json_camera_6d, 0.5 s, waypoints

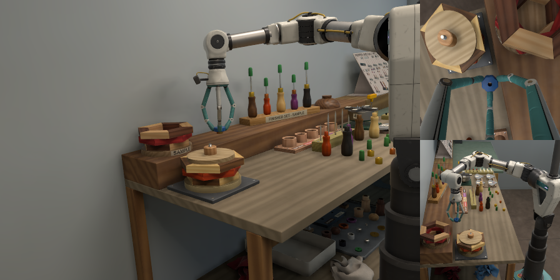R 33 -42 1305, 5 99 16, -2 -15 99, 34, tips 0 -23 198, 20 12 199, -21 12 199. Base. Camera 403, -7 -97 -22
{"arm": {"position": [0.033, -0.042, 1.305], "rotation": [-0.999, 0.049, -0.013, -0.020, -0.154, 0.988], "gripper": 0.034, "thumb": [0.000, -0.023, 0.198], "index": [0.020, 0.012, 0.199], "middle": [-0.021, 0.012, 0.199]}, "base": [0.000, 0.000, 0.000]}

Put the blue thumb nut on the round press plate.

{"arm": {"position": [0.011, -0.028, 1.205], "rotation": [-0.412, 0.198, -0.890, -0.903, 0.042, 0.427], "gripper": 0.019, "thumb": [0.000, -0.007, 0.193], "index": [-0.005, -0.001, 0.190], "middle": [0.005, -0.001, 0.190]}, "base": [0.000, 0.000, 0.000]}
